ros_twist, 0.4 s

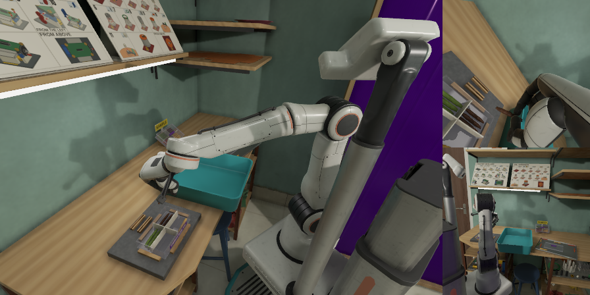R 402 390 135, 22 -33 -92, 86 51 3, 0, tips 25 54 155, 26 78 157, 9 64 89, -14 61 80, -31 59 72. Base. Camera -177 585 652, 69 -52 -49, -58 -81 4

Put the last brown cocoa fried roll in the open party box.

twist: {linear: {x: -0.036, y: 0.062, z: -0.079}, angular: {x: -0.01, y: -0.01, z: 0.03}}
gripper: {position: 0.000}
thumb: {thumb_x: 0.000, thumb_y: 0.000, thumb_z: 0.000}
index: {index_x: 0.000, index_y: 0.000, index_z: 0.000}
middle: {middle_x: 0.000, middle_y: 0.000, middle_z: 0.000}
ring: {ring_x: 0.000, ring_y: 0.000, ring_z: 0.000}
little: {little_x: 0.000, little_y: 0.000, little_z: 0.000}
cmd_vel: {linear: {x: 0.000, y: 0.000}, angular: {z: 0.000}}
